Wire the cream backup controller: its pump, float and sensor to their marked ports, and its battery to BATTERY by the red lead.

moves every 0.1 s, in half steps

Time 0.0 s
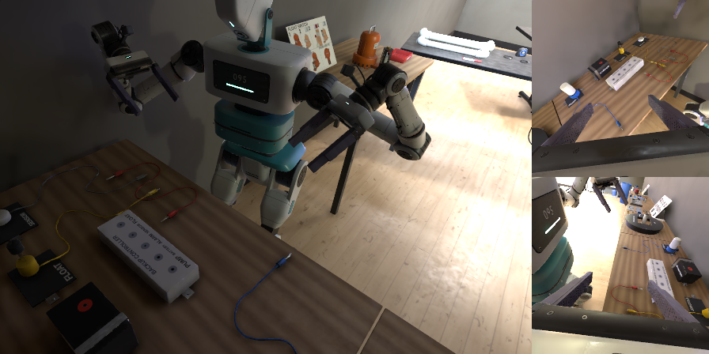C539 R428621472564558450440497420128e381651535 L529615412430565470475517595128e619629457

hold
B500500502
B500500509
B500500517
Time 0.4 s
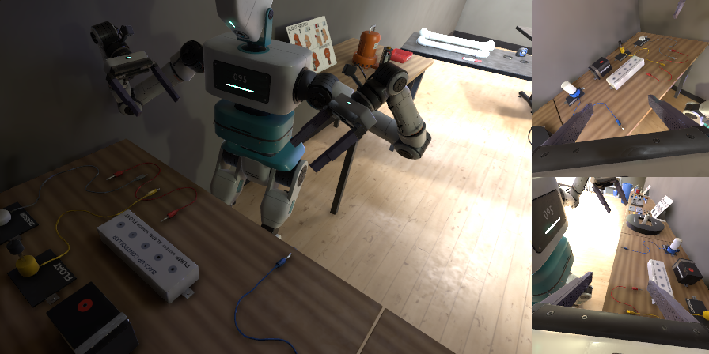C539 R429621471565558451441497419128e381651534 L531615413430565469473517595128e620629458

B500500526
B500500534
R501500498 L502500501 B500500542
B500500548
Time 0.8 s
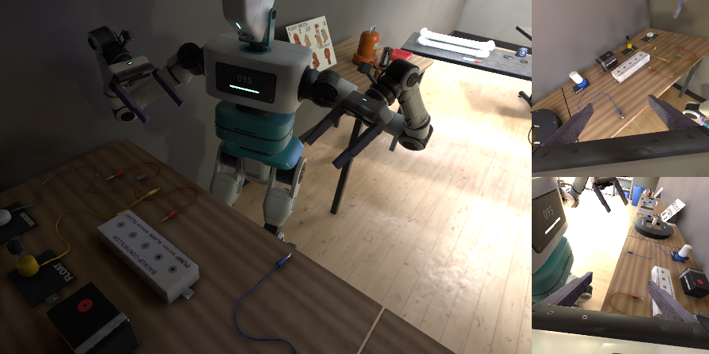C539 R436621463570558459451497413128e381651521 L544615417434565461462517591128e626629471

B500500555
B500500561
B500500566
L502500501 B500500570
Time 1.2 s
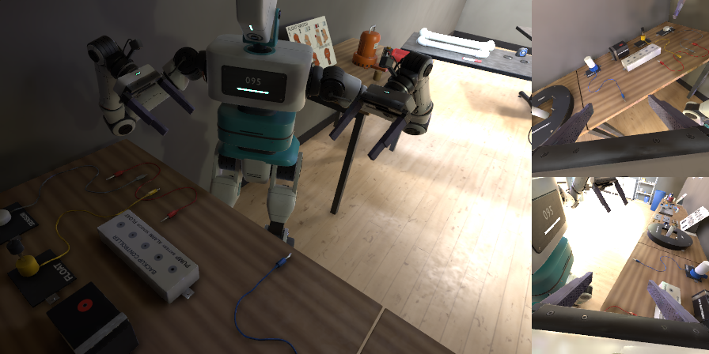C539 R450621451577558473469498405128e384651498 L565615427443564449445517582128e635629494

B500500574
B500500577
B500500579
B500500580
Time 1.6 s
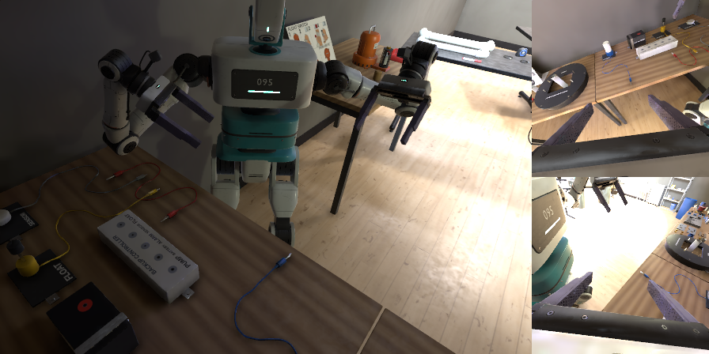C539 R471621440581558493493498400128e395651471 L588615445457564437427517566128e639629526

R502500501 B500500580
B500500579
R500500500 B500500576
B500500573
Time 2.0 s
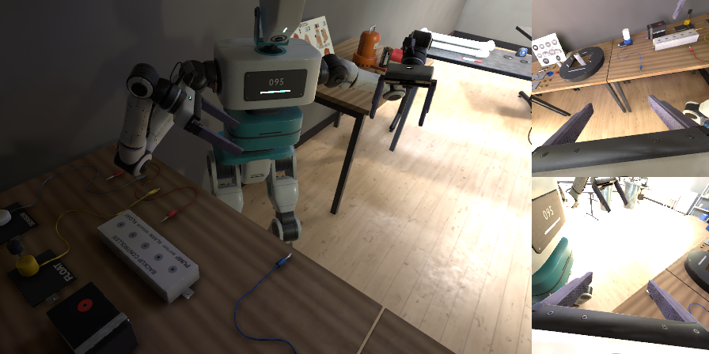C539 R493621435580558512517498401128e412651446 L606615468474564428413517547128e635629560

B500500570
B500500566
B500500561
B500500555
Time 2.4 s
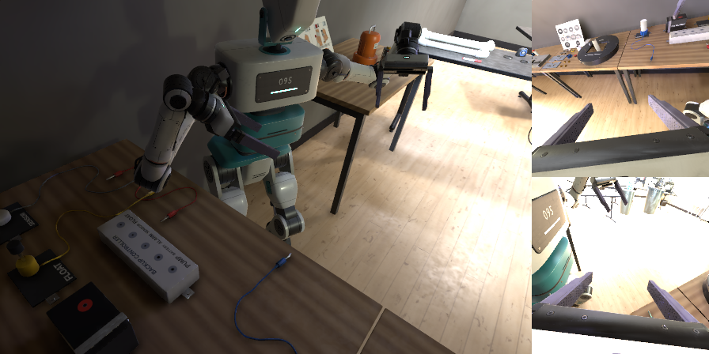C539 R512621435576558528536498407128e431651429 L616615489488564424406517529128e626629586

L501500498 B500500548
B500500541
R498500499 B500500533
L498500499 B500500525
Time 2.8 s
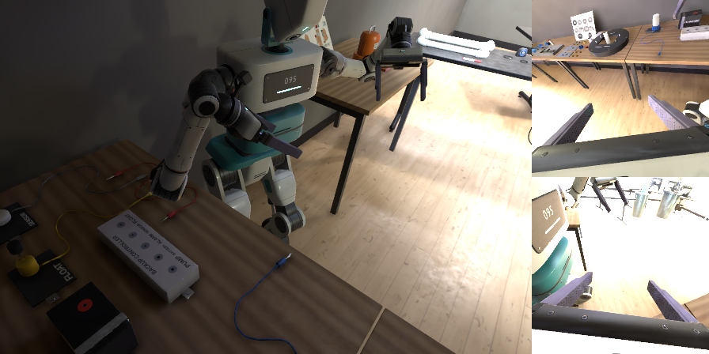C539 R523621436572558537547497412128e445651420 L620615503498564424403517517128e618629602

B500500517
R498500499 L499500497 B500500508
B504500502
B514500500
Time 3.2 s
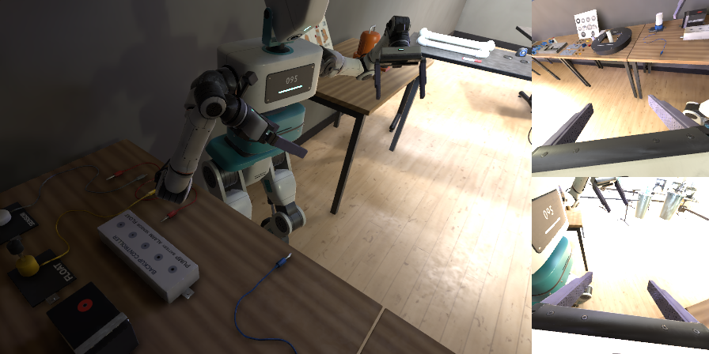C539 R525620436572558539549497413128e449651418 L621615504499564423403517515128e616629605

L501502498 B528500500
B541500501
B551500501
B557500501
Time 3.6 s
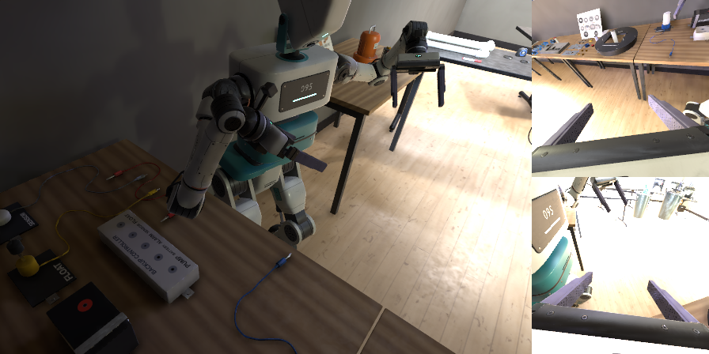C539 R538621421572558539549497413128e459651405 L633615490500564424403517515128e626629592

B559500501
B557500502
B552500501
B543500501
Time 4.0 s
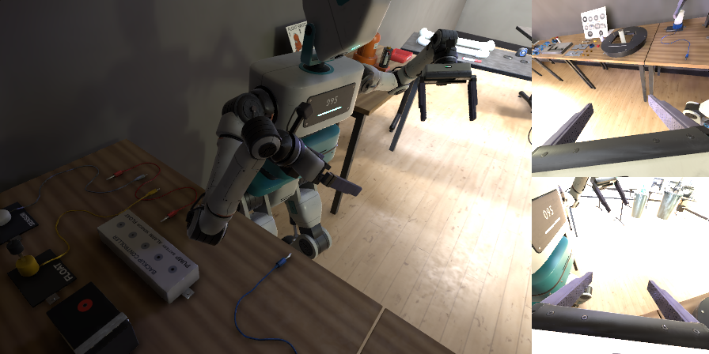C539 R554621401571558539550498413128e476651385 L649615470500565424402516514128e642629573

B532500501
B519500500
hold
B499500496
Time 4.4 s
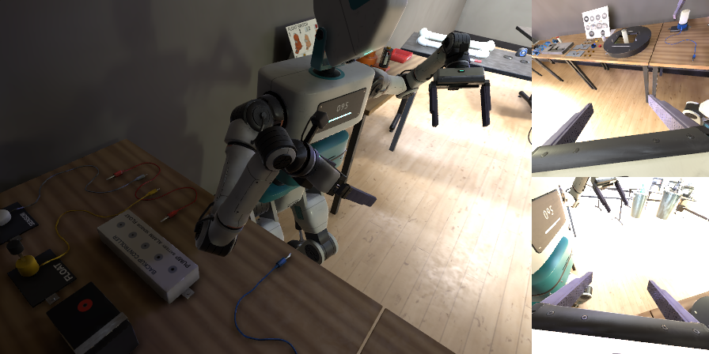C539 R559621396571558539550498413128e482651377 L654615465499565424402516515128e648629565

B498500490
B500500482
B501500476
B501500470
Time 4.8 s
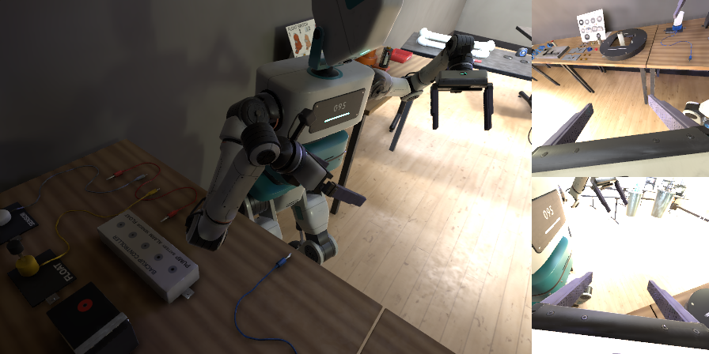C539 R553621395574558535544497410128e476651380 L652615458495565424404517520128e651629560

B500500464
R497500501 L499500497 B500500458
B500500452
B501500447
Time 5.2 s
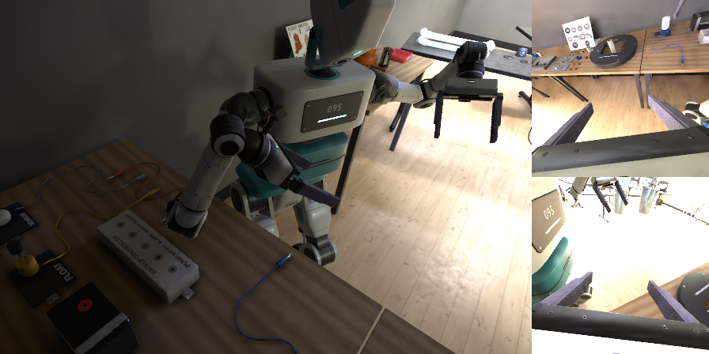C539 R539621394578558524531497405128e463651389 L646615442484565425407517534128e660629544

B500500442
B500500437
B500500433
B500500430
